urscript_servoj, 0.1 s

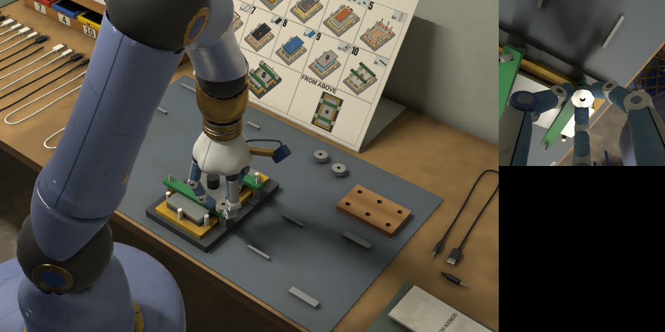R joints 56 19 66 135 -28 40 -151, 369 16 67, 0 0 -100, -100 -1 0, 21, tips 0 -18 148, 17 10 148, -16 9 147. Torso joints 474. Base. Camera -268 -530 865, 60 47 -65, 63 -78 2
servoj([0.9780, 0.3356, 1.1444, 2.3515, -0.4841, 0.7066, -2.6275])
rq_move(217)
set_thumb([0.000, -0.018, 0.148])
set_index([0.017, 0.010, 0.148])
set_middle([-0.016, 0.009, 0.147])
set_torso([0.474])
set_base([0.000, 0.000, 0.0000])

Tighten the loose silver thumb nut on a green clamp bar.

servoj([0.9761, 0.3362, 1.1431, 2.3525, -0.4849, 0.7055, -2.6250])
rq_move(244)
set_thumb([0.000, -0.013, 0.143])
set_index([0.006, 0.003, 0.141])
set_middle([-0.008, 0.005, 0.141])
